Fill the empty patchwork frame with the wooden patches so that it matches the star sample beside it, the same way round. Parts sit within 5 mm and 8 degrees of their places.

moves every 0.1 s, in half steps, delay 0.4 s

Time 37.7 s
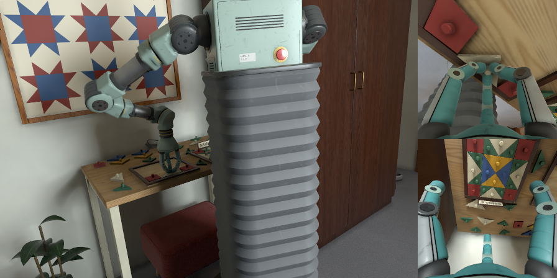C516 R507561612500600500402500482142t500418647i571541647m429541647e564527579 L448611538500600500466500594007t500512646i510495646m490494647e401522495

Lt500502500i502499500m498499500
hold
Lt500503500i503498500m497498500
Lt500503500i504497500m496498500
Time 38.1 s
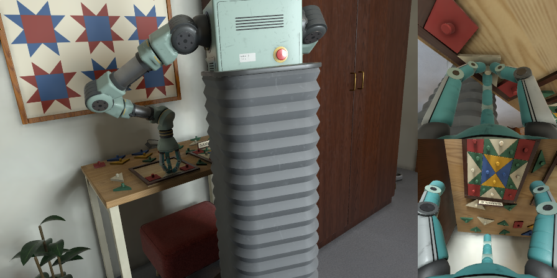C516 R507561612500600500402500482142t500418647i571541647m429541647e564527579 L448611538500600500466500594011t500514646i511494647m488493647e401522495

Lt500503500
hold
hold
hold
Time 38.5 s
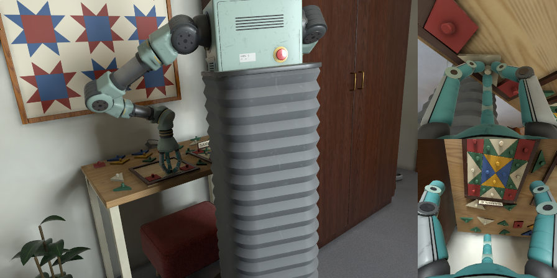C516 R507561612500600500402500482142t500418647i571541647m429541647e564527579 L448611538500600500466500594016t500517646i514493647m486492647e401522495

L500480498
L494462500
L468446502500502500500
L436444503500504500500
L400454506500506500500
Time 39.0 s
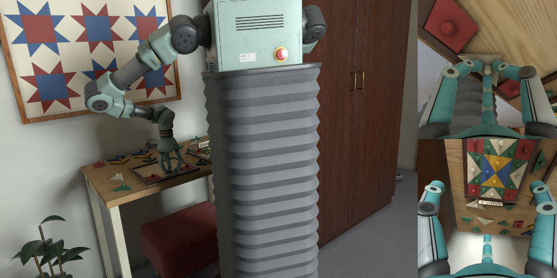C516 R507561612500600500402500482142t500418647i571541647m429541647e564527579 L448611538500600500466500594022t500519646i516491647m484491647e401522495

L376468508500508500500
L360482508500508500500
L356490510500510500500
L354496510500510500500
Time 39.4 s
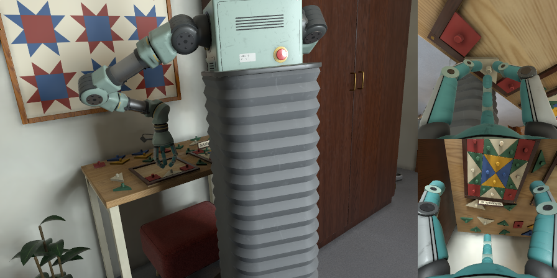C516 R507561612500600500402500482142t500418647i571541647m429541647e564527579 L441604539500600500467500595022t500519646i516491647m483491647e398516494

L356500510500508500500
L358504510502508500500
L368506508502508500500
L392506506
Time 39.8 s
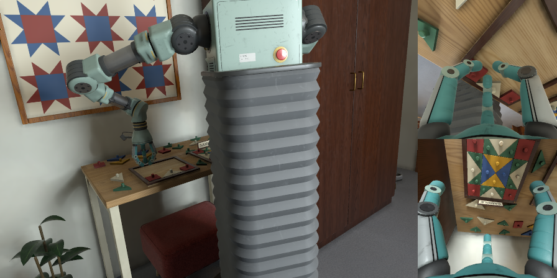C516 R507561612500600500402500482142t500418647i571541647m429541647e564527579 L418601541501600500473500596022t500519646i516491647m483491647e393504487

L422504503500504502500
L458502501
L482498500500502502500
hold
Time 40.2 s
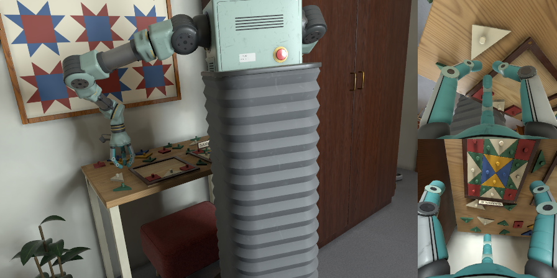C516 R507561612500600500402500482142t500418647i571541647m429541647e564527579 L392602543501600500477500597022t500519646i516491647m483491647e392501486

hold
hold
hold
L504514498
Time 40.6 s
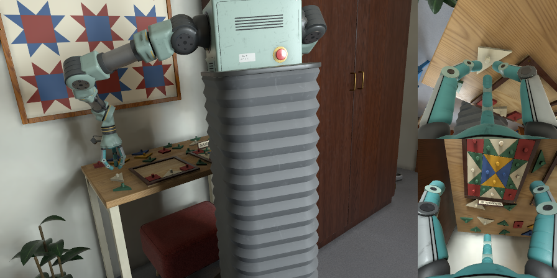C516 R507561612500600500402500482142t500418647i571541647m429541647e564527579 L386603543501600500478500598022t500519646i516491647m483491647e392501487

L504532496
L504546496
L504546498t500497500i496502500m504502500
L504536498t500496500m505502500
L504524498t500496501i495503500m505503500
Lt500496501i495503500m505503500
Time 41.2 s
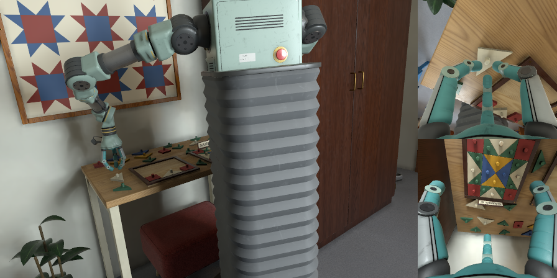C516 R507561612500600500402500482142t500418647i571541647m429541647e564527579 L386605543500600500479500598022t500519646i516491647m483491647e393503487

L502502498t500495500i495503500m505503500
Li497502500m505503500
L502494498t500496498i496503497m505503497
L502480498t500493496i491505494m509505494
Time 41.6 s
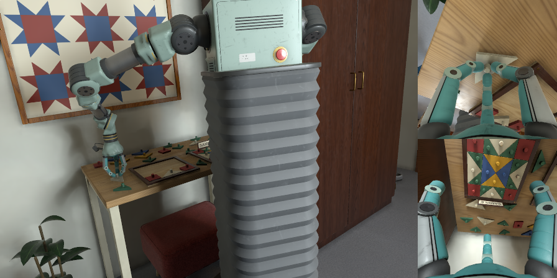C516 R507561612500600500402500482142t500418647i571541647m429541647e564527579 L386613543501600500479500598012t500515647i512493647m488493647e394508489

L504464500t500490495i488507492m512507492
L514446504
L534438511
L568444523500496500500
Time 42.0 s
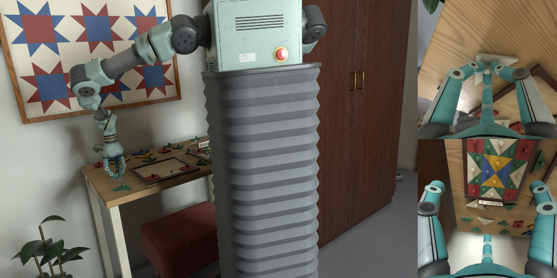C516 R507561612500600500402500482142t500418647i571541647m429541647e564527579 L386613543500600500479500598008t500513647i511494647m490494648e394508489

L603458536500492500500e500498522
L629474548500488500500
L643488552500486500500
L647494554500484500500
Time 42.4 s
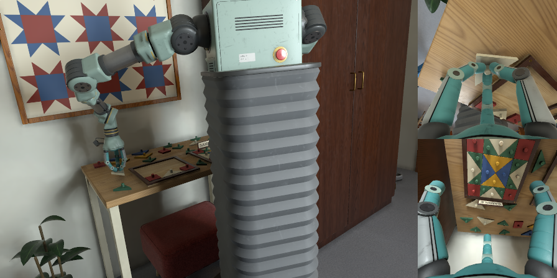C516 R507561612500600500402500482142t500418647i571541647m429541647e564527579 L389605544500600500478500598007t500512647i510494646m491494647e393503488

L649498554500484500500
L649498554500484500500
L649502552500486500500
L645506552500486500500
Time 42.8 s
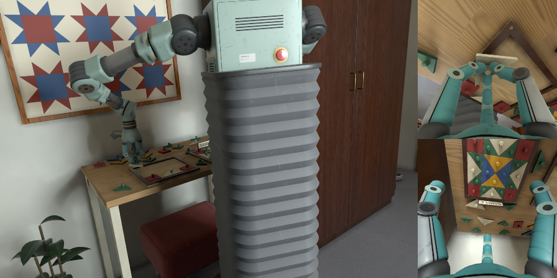C516 R507561612500600500402500482142t500418647i571541647m429541647e564527579 L413601553500600500471500596007t500512647i510494646m491494647e394507494

L637510548500486500500
L611510540500488500500
L584506529
L548502515
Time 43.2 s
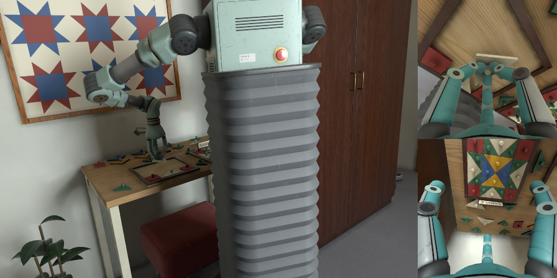C516 R507561612500600500402500482142t500418647i571541647m429541647e564527579 L435602561500600500463500593007t500512647i510494646m491494647e399515504

hold
L508498500
hold
hold
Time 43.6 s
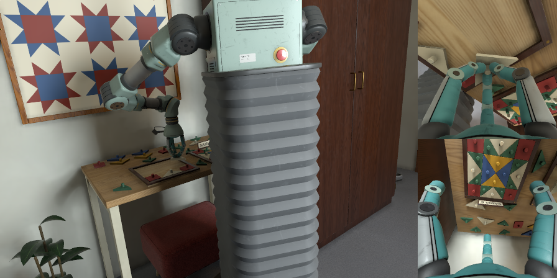C516 R507561612500600500402500482142t500418647i571541647m429541647e564527579 L452604568500600500458500591007t500512647i510494646m491494647e408524516

hold
L500508500
L500518500500502502500
L500526498
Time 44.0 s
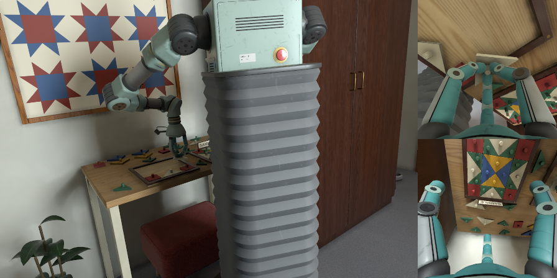C516 R507561612500600500402500482142t500418647i571541647m429541647e564527579 L454604569500600500458500591007t500512647i510494646m491494647e409525518

L502526498
L502524498
L502518498i490506494m511507493
L504512500
L504508500
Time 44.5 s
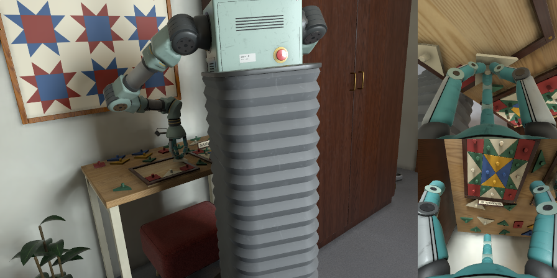C516 R507561612500600500402500482142t500418647i571541647m429541647e564527579 L454606569500600500458500591007t500512647i510494646m491494647e410527518

L506506500
hold
L504502498
hold
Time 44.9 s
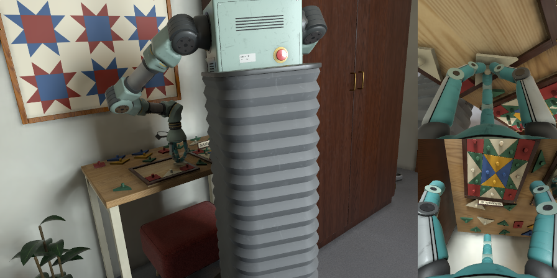C516 R507561612500600500402500482142t500418647i571541647m429541647e564527579 L454611569500600500458500591007t500512647i510494646m491494647e412529518

L502498498
hold
hold
Lt500495498i495503497m506504497
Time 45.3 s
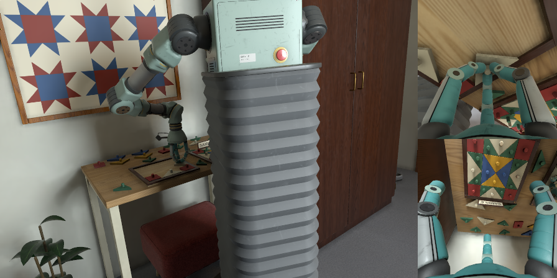C516 R507561612500600500402500482142t500418647i571541647m429541647e564527579 L454612569500600500458500591007t500512647i510494646m491494647e412529518

L502494498t500499500i499500500m501500500
Lt500502500i501499500m499499500
Lt500503500i502499500m498499500
Lt500504499i503499499m497499499
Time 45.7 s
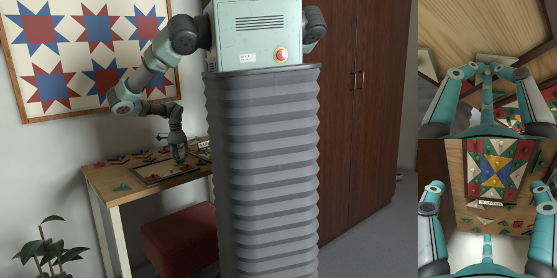C516 R507561612500600500402500482142t500418647i571541647m429541647e564527579 L454612569500600500458500591007t500512647i510494647m491494647e412529518

Lt500505499i505498499m494497499
Li504498500
Lt500502500
hold
